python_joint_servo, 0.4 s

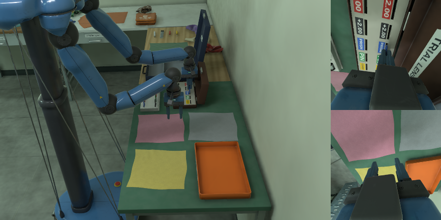R joints -18 13 98 0 -111 -72, 489 -79 142, 0 0 -100, 100 1 0, 50. L joints 13 27 65 0 -91 77, 581 330 67, 0 0 -100, 100 0 0, 4. Torso joints 805. Base. Camera 505 -1400 1070, -4 83 -56, 100 1 -5
right.servo_j([-0.321, 0.234, 1.706, 0.004, -1.935, -1.256])
right.gripper.move(0.050)
left.servo_j([0.224, 0.463, 1.128, -0.001, -1.591, 1.347])
left.gripper.move(0.004)
torso.move(0.805)
base.move(0.000, 0.000, 0.000)

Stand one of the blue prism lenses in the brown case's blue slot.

left.servo_j([0.223, 0.467, 1.090, -0.001, -1.557, 1.348])
left.gripper.move(0.005)
